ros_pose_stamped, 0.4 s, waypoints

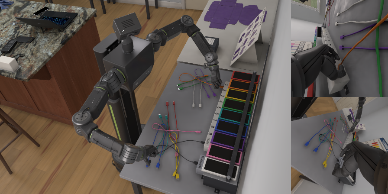R 480 -419 196, 34 7 -94, -21 98 0, 15, tips 14 20 90, 14 59 92, 5 36 63, -8 34 55, -18 33 50. L 478 349 27, 54 11 -83, -20 98 0, 9, tips 15 -25 90, 15 -55 92, 5 -37 60, -8 -34 54, -18 -33 48. Base. Camera 984 -961 1370, -47 52 -71, 81 57 -11
right_pose: {position: {x: 0.4796, y: -0.4194, z: 0.1958}, orientation: {x: -0.103, y: 0.979, z: 0.018, w: 0.173}}
right_gripper: {position: 0.0152}
right_thumb: {thumb_x: 0.0138, thumb_y: 0.0199, thumb_z: 0.0904}
right_index: {index_x: 0.0140, index_y: 0.0591, index_z: 0.0916}
right_middle: {middle_x: 0.0055, middle_y: 0.0363, middle_z: 0.0625}
right_ring: {ring_x: -0.0082, ring_y: 0.0335, ring_z: 0.0555}
right_little: {little_x: -0.0179, little_y: 0.0330, little_z: 0.0502}
left_pose: {position: {x: 0.4777, y: 0.3493, z: 0.0265}, orientation: {x: -0.098, y: 0.952, z: 0.030, w: 0.288}}
left_gripper: {position: 0.0086}
left_thumb: {thumb_x: 0.0146, thumb_y: -0.0246, thumb_z: 0.0905}
left_index: {index_x: 0.0148, index_y: -0.0548, index_z: 0.0915}
left_middle: {middle_x: 0.0052, middle_y: -0.0368, middle_z: 0.0600}
left_ring: {ring_x: -0.0082, ring_y: -0.0341, ring_z: 0.0536}
left_little: {little_x: -0.0183, little_y: -0.0335, little_z: 0.0476}
base: {forward: 0.0000, left: 0.0000, turn_left: 0.000}

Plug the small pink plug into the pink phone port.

right_pose: {position: {x: 0.4784, y: -0.4194, z: 0.1964}, orientation: {x: -0.103, y: 0.979, z: 0.019, w: 0.174}}
right_gripper: {position: 0.0151}
right_thumb: {thumb_x: 0.0138, thumb_y: 0.0201, thumb_z: 0.0903}
right_index: {index_x: 0.0138, index_y: 0.0590, index_z: 0.0916}
right_middle: {middle_x: 0.0055, middle_y: 0.0364, middle_z: 0.0620}
right_ring: {ring_x: -0.0082, ring_y: 0.0335, ring_z: 0.0556}
right_little: {little_x: -0.0173, little_y: 0.0331, little_z: 0.0501}
left_pose: {position: {x: 0.4509, y: 0.2656, z: 0.0630}, orientation: {x: -0.099, y: 0.960, z: 0.026, w: 0.260}}
left_gripper: {position: 0.0085}
left_thumb: {thumb_x: 0.0144, thumb_y: -0.0244, thumb_z: 0.0906}
left_index: {index_x: 0.0148, index_y: -0.0550, index_z: 0.0915}
left_middle: {middle_x: 0.0047, middle_y: -0.0365, middle_z: 0.0620}
left_ring: {ring_x: -0.0084, ring_y: -0.0345, ring_z: 0.0547}
left_little: {little_x: -0.0182, little_y: -0.0335, little_z: 0.0490}
base: {forward: -0.0003, left: -0.0001, turn_left: 0.000}
